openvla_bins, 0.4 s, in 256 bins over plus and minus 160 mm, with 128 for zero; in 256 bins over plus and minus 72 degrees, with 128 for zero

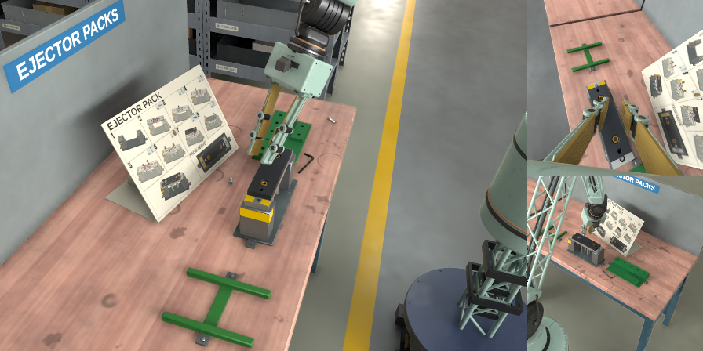R -2 -60 1092, -39 88 28, -70 -48 53, 33. Camera 821, 6 -78 -63

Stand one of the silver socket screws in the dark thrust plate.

115 126 141 126 152 145 48
